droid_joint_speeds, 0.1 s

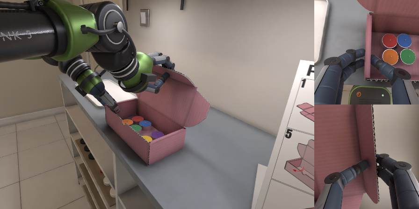R joints -25 -6 99 -6 -54 15, 589 -23 184, 95 24 -19, 20 0 98, 0, tips 0 -4 141, 12 12 145, -12 8 147. L joints -7 -12 94 48 -53 64, 494 111 49, 57 -1 -82, -1 -100 1, 4, tips 0 11 145, 12 -10 146, -12 -9 146. Torso joints 823. Base. Camera 277 -385 313, 56 71 -42, 80 -60 5

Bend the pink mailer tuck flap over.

[-0.11, 0.08, -0.68, -1.12, 1.03, 1.06, 1.00, 0.000, 0.000, 0.000, 0.000, 0.000, 0.000, 0.000, -0.014, -0.018, 0.00, 0.00, 0.00, 0.00, 0.00, 0.00, 1.00, 0.000, 0.000, 0.000, 0.000, 0.000, 0.000, 0.000, 0.000, 0.000, 0.000, 0.000, 0.000, 0.00]
